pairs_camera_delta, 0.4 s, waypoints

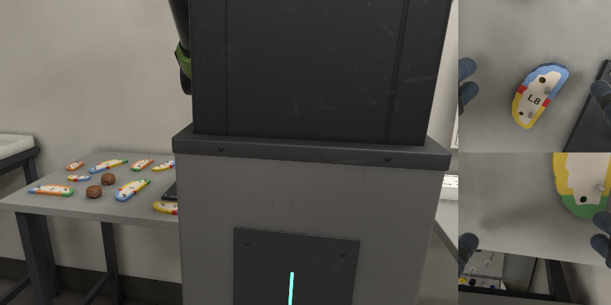R 427 61 1097, 0 94 35, -8 -34 94, 101, tips 0 -60 146, 12 58 147, -12 58 147. L -7 10 1193, 3 88 48, -9 48 -87, 101, tips 0 60 146, 12 -58 147, -12 -58 147. Base. Camera 452, 0 -95 -32

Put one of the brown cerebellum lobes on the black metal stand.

R: position x=-26 y=-10 z=+19 rotation rx=-1.4 ry=-38.8 rz=-13.9 grip=-16 thumb thumb_x=+0 thumb_y=+11 thumb_z=+1 index index_x=+0 index_y=-9 index_z=+0 middle middle_x=+0 middle_y=-9 middle_z=+0 | L: position x=-93 y=-17 z=+5 rotation rx=+5.4 ry=-28.7 rz=-14.1 grip=-34 thumb thumb_x=+0 thumb_y=-18 thumb_z=+0 index index_x=+0 index_y=+18 index_z=+0 middle middle_x=+0 middle_y=+18 middle_z=+0 | base forward=+0 left=+0 turn_left=+0.0
